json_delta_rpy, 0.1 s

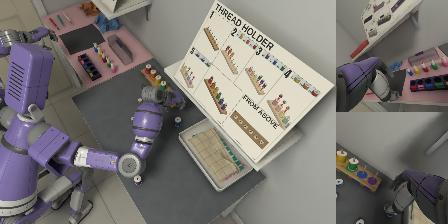R 592 -450 90, 3 -1 -100, 92 -40 4, 44, tips 15 17 125, 21 76 126, 4 76 125, -13 77 122. L 519 245 202, 34 3 -94, -94 -8 -34, 40, tips 15 -19 124, 21 -74 126, 4 -74 125, -13 -74 122. Base. Camera -9 -814 1081, 47 31 -83, 55 -84 0

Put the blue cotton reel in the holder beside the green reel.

{"right": {"position": {"x": -3.6, "y": -9.4, "z": -2.4}, "rotation": {"roll": 0.0, "pitch": -0.1, "yaw": -0.3}}, "left": {"grip": 0.41}}
